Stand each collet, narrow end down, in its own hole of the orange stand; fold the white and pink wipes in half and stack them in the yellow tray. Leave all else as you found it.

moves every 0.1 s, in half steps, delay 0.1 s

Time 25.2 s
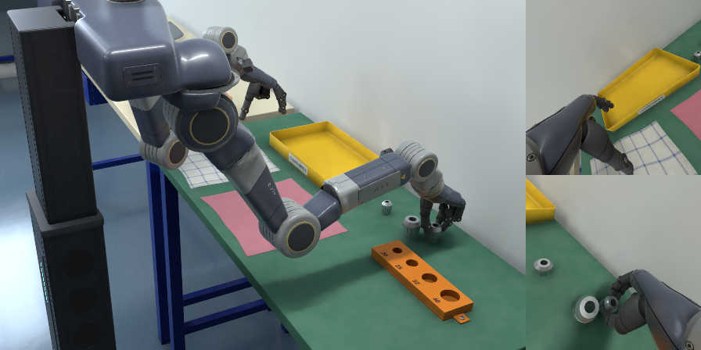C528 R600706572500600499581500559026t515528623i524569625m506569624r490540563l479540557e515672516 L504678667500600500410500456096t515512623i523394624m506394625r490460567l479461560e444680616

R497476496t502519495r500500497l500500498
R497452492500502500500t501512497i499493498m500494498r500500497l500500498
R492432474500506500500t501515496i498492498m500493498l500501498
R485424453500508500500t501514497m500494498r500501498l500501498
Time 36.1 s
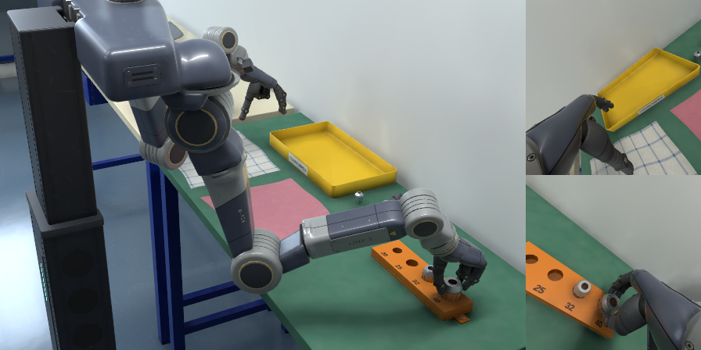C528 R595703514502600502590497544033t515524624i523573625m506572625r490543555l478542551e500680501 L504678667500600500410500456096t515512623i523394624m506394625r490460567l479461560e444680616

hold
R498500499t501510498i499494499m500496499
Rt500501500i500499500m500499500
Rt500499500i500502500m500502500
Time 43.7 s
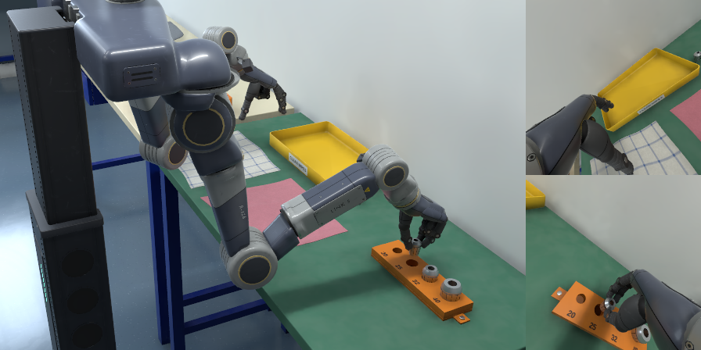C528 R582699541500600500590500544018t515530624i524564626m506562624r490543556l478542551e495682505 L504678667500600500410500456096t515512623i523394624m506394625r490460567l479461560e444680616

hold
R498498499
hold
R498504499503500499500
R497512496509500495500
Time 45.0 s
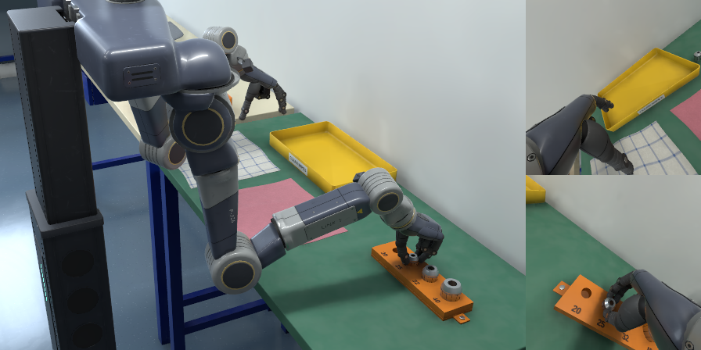C528 R582705541503600506590495544018t516530624i523564626m506562624r490543556l478542551e489683504 L504678667500600500410500456096t515512623i523394624m506394625r490460567l479461560e444680616

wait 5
R498500499t501510497i499494498m500497499
Rt500501500i500499500m500499500
Rt500498500i500501500m500501500
Rt500497500i500503500m500503500
R498500499t500497500i500504500m500504500
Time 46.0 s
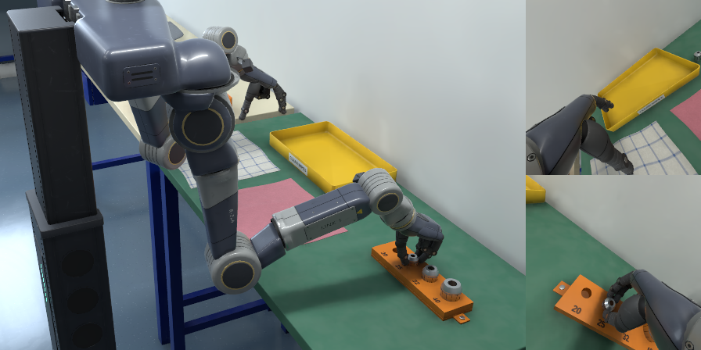C528 R582705541503600506590495544022t516528624i523566626m506563624r490543556l478542551e489683504 L504678667500600500410500456096t515512623i523394624m506394625r490460567l479461560e444680616

Rt500495500i500506500m500507500r500499502l500499501
Rt500495500m500506501r500496503l501497503
Rt499495500r500499505l500499504
Rt499496500m500502501r500499504l500500505
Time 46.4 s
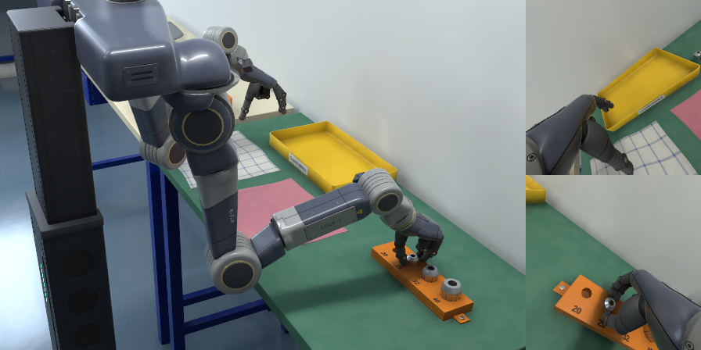C528 R582706541503600506590495544033t516523624i523572626m506570625r490540558l478540553e489683504 L504678667500600500410500456096t515512623i523394624m506394625r490460567l479461560e444680616

Rr500501505l501499504
Rl501499504
Rr500500503
R498490499r500500502
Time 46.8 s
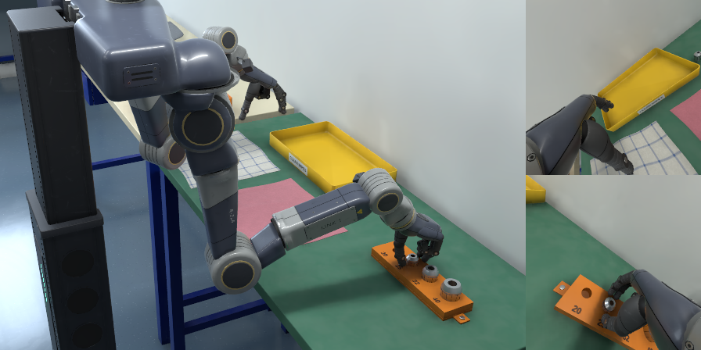C528 R582706541503600506590495544036t515521624i523572626m506572625r490541564l479539558e489683504 L504678667500600500410500456096t515512623i523394624m506394625r490460567l479461560e444680616

R498476499l500500501
R504456506497500501500t500501500r500499501
R514438518495500502500r500499501
R530442539495500502500i500501500m500501500
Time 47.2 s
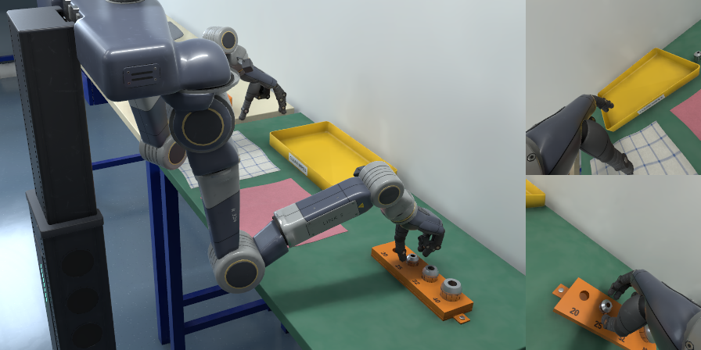C528 R583699542502600504590496544036t515521624i523572626m506572625r490540566l478539560e495682505 L504678667500600500410500456096t515512623i523394624m506394625r490460567l479461560e444680616

R547468560494500504500
R551488564m500501500
R543496554497500501500
R526498534
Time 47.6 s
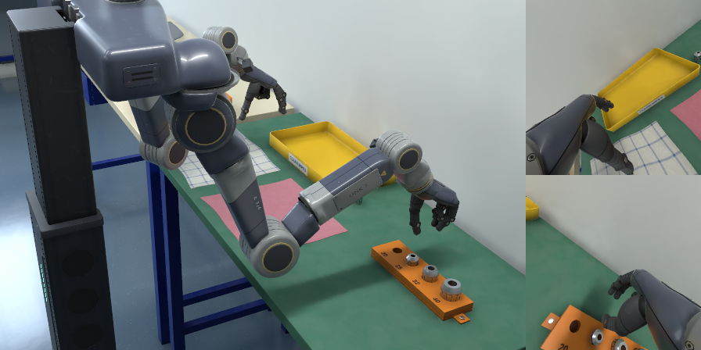C528 R593693555500600500590500544037t515521624i524573626m507573625r490540566l478539560e509676511 L504679667500600500410500456096t515512623i523394624m506394625r490460567l479461560e444680616

R509498513
hold
hold
hold
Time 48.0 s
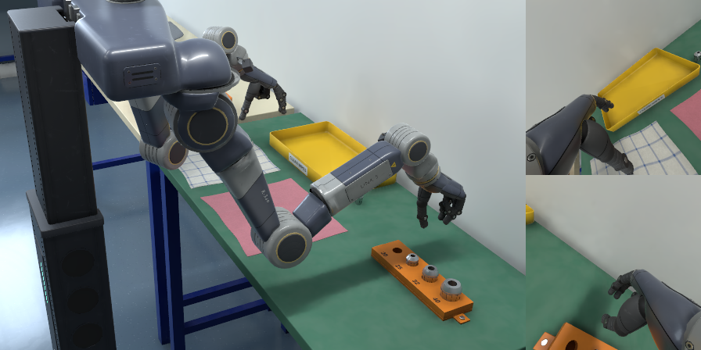C528 R595692558500600500590500544037t515521624i524573626m507573625r490540566l478539560e511675512 L504678667500600500410500456096t515512623i523394624m506394625r490460567l479461560e444680616

hold
hold
R499500497
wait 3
B500503500
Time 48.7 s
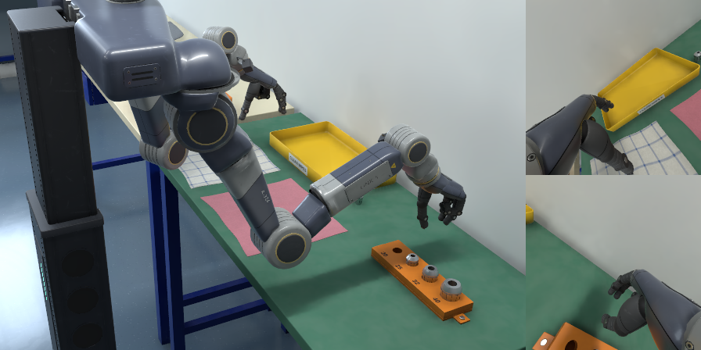C528 R595693558500600500590500544037t515521624i524573626m507573625r490540566l478539560e511675512 L504678667500600500410500456096t515512623i523394624m506394625r490460567l479461560e444680616

B499511500
B498523500
B497535500
R493494510498500499500 B496545500
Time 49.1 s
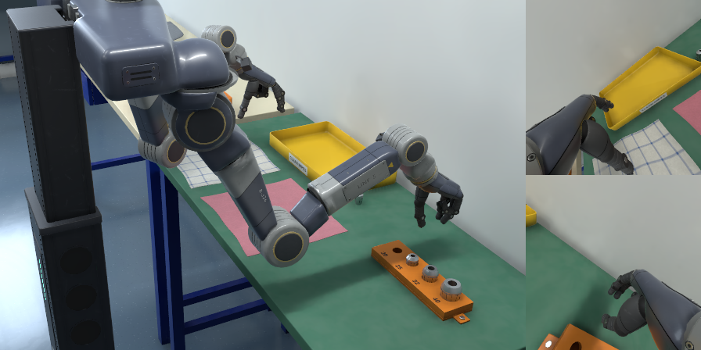C528 R592693563500600501590500544037t515521624i524573626m507573625r490540566l478539560e506675520 L501678672500600500410500456096t515512623i523394624m506394625r490460567l479461560e439680624

R494496508 B496553500
B495557500
B495559500
B495559501
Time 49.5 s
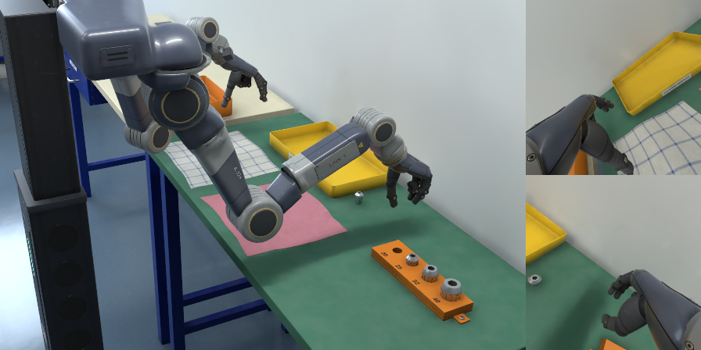C528 R579693585500600500590500544037t515521624i524573626m507573625r490540566l478539560e493675542 L488679694500600500410500456096t515512623i523394624m506394625r490460567l479461560e427680645

B496556501
B496550500
B496542500
B497532500
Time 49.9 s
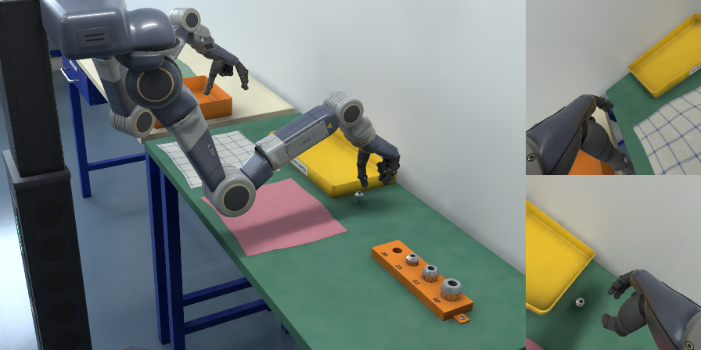C528 R567692606500600499590500544037t515521624i524573626m507573625r490540566l478539560e482675561 L475679715500600499410500456096t515512623i523394624m506394625r490460567l479461560e415680665

B499520500
B500509500
hold
hold
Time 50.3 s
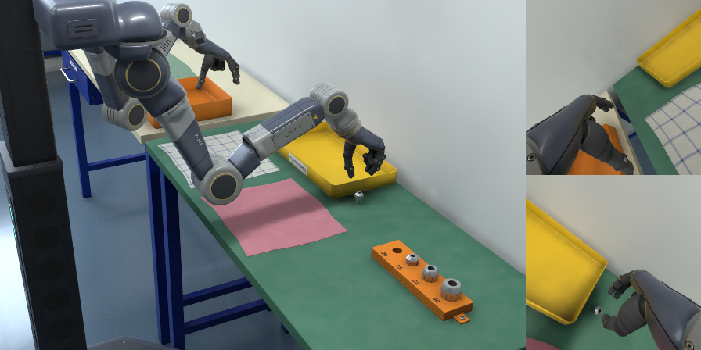C528 R563693612500600500590500544037t515521624i524573626m507573625r490540566l478539560e479675566 L471679721500600500410500456096t515512623i523394624m506394625r490460567l479461560e412680669

hold
hold
hold
hold
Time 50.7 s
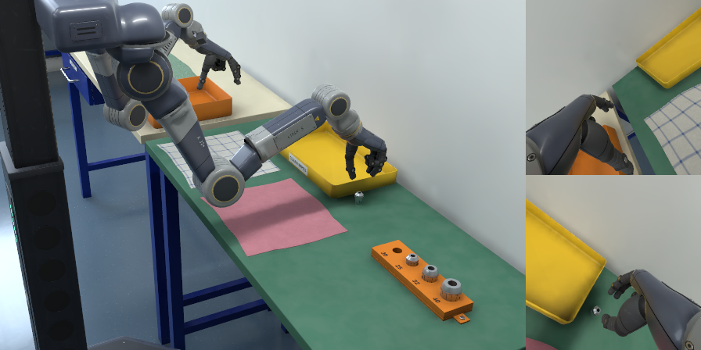C528 R563693612500600500590500544037t515521624i524573626m507573625r490540566l478539560e479675566 L472678721500600500410500456096t515512623i523394624m506394625r490460567l479461560e412680669

hold
hold
R500516496
R500536496t500504500i500496500m500496500
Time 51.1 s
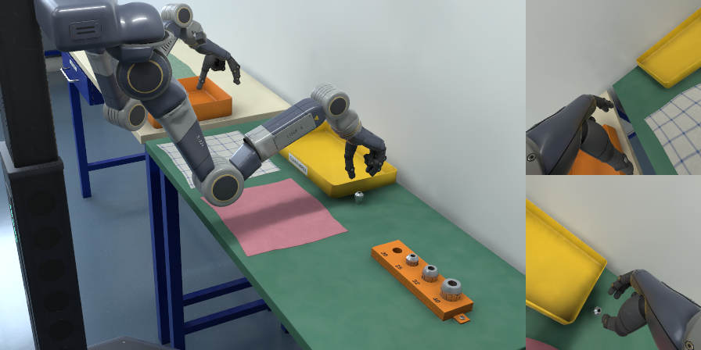C528 R563693612500600500590500544037t515521624i524573626m507573625r490540566l478539560e478675566 L472678721500600500410500456096t515512623i523394624m506394625r490460567l479461560e412680669

R498550495t500505499i500496499m500497499
R500552496t500502500i500496500m500497500
R499546497t500503500i500495500m500495500
R498532499
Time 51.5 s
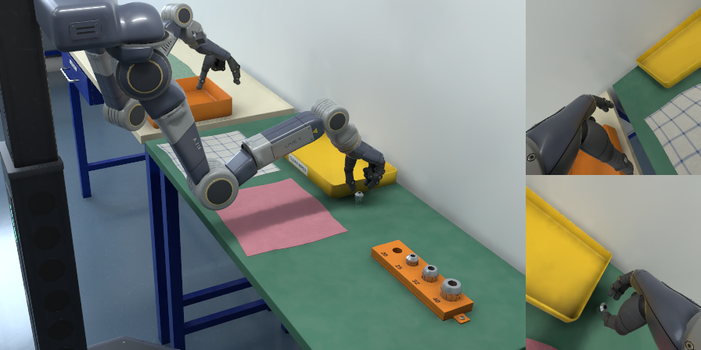C528 R564704611500600500590500544029t515525624i524569625m506569625r490540566l478539560e475677565 L472678721500600500410500456096t515512623i523394624m506394625r490460567l479461560e412680669

R498516499t500503500i500495500m500495500
Rt500503500
Rt500503500
Rt500503500i500495500m500495500
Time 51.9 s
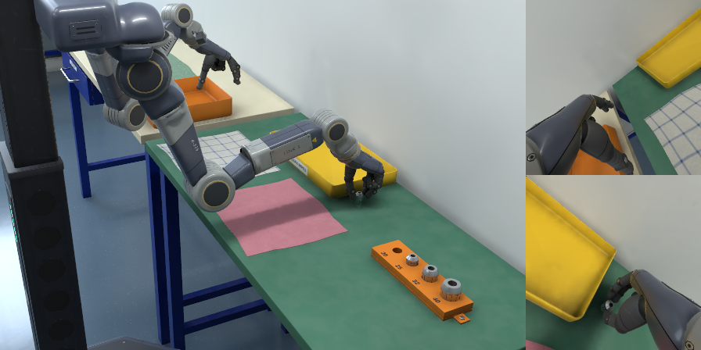C528 R564707611500600500590500544020t515528624i524563626m506563625r490540566l478539560e474677564 L472678721500600500410500456096t515512623i523394624m506394625r490460567l479461560e412680669

Rt499504500i500494500
Rt499501500i500494500m500495500
Rt500499500i500500499m500495500
Rt501506499i499496499m500498499
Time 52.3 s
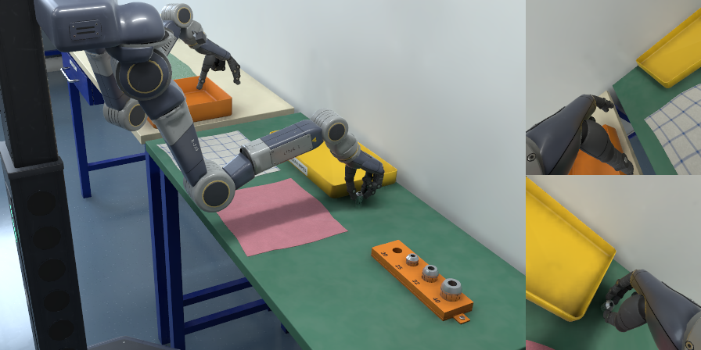C528 R564707611500600500590500544015t515528625i524559626m507559626r490540566l478539560e474677564 L472678721500600500410500456096t515512623i523394624m506394625r490460567l479461560e412680669

Rt502516496i499493498m499496498r500501498l501500498
Rt502519495i499491498m499495497r500500497
Rt501516495i498491497r500500497l501500497
R498496499t501516495i498489496m500493497r500500497
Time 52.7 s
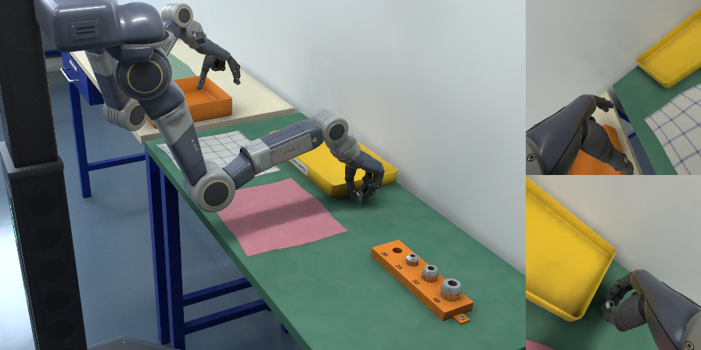C528 R564707611500600500590500544012t515531624i525559626m506558625r490540564l479539558e474677564 L472678721500600500410500456096t515512623i523394624m506394625r490460567l479461560e412680669

R499480497r500500497l500500498
R498458495r500500497l500500498
R502438481
R507428463t503516495r500500497l500501498
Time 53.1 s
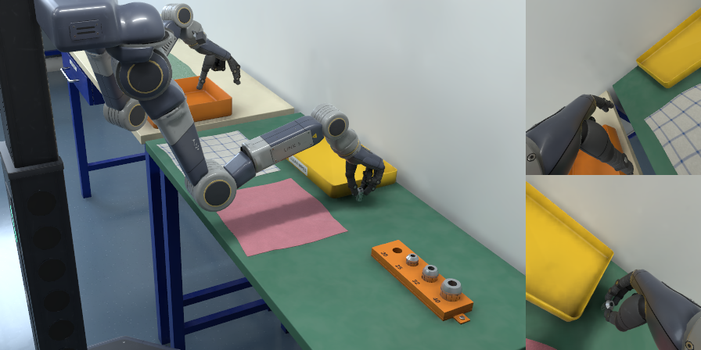C528 R564701610500600500590500544012t514531624i525558626m506558625r490540560l479539555e476676565 L472678721500600500410500456096t515512623i523394624m506394625r490460567l479461560e412680669

R512442437t503517495l500501498
R516466417t503516495r500501498l500501498
R519484405l500501498
R520494403r499501499
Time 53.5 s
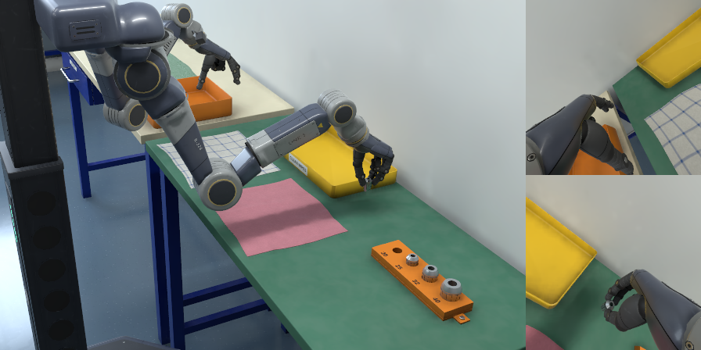C528 R567691595500600500590500544012t515531624i525558626m506558625r490541558l478541552e479675561 L472678721500600500410500456096t515512623i523394624m506394625r490460567l479461560e412680669

R520498403r499501499l500501499
R520498403
R519500405
R517500404t503516495r500502499
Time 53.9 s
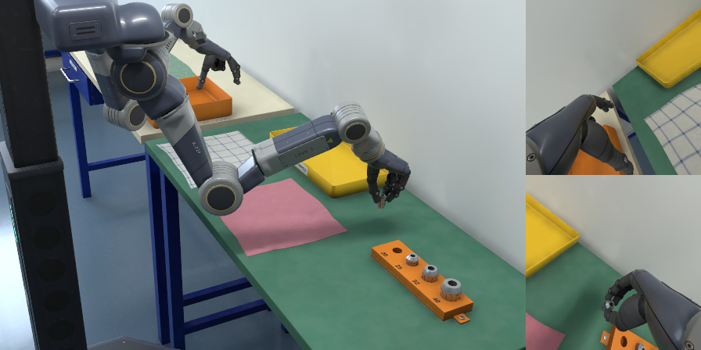C528 R572691574500600500590500544012t515531624i525558626m506558625r490542557l478542551e482674556 L472678721500600500410500456096t515512623i523394624m506394625r490460567l479461560e412680669

R518510407
R516520417t503517495i497489496
R509532444t503519494i497488496m500492497
R504540473t503521493i496487495m500492496
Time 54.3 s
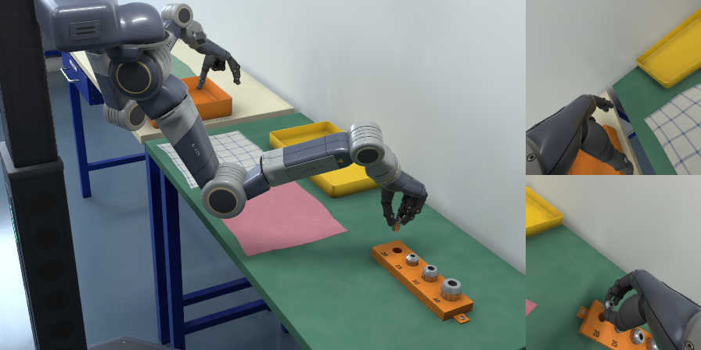C528 R576694555500600500590500544012t515531624i525558626m506558625r490543556l478542551e484673551 L472678721500600500410500456096t515512623i523394624m506394625r490460567l479461560e412680669

R500526491t504522492m499491496
R498508499t503519493i497488495m499493496
Rt503517495i498489496m500494497
Rt502516495
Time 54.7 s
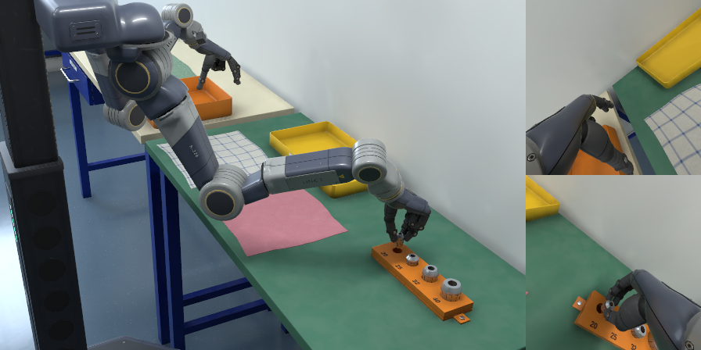C528 R577699553500600500590500544012t516531624i524559626m506557625r490543556l478542551e483673550 L472678721500600500410500456096t515512623i523394624m506394625r490460567l479461560e412680669

Rm500495498
hold
R497496501
hold
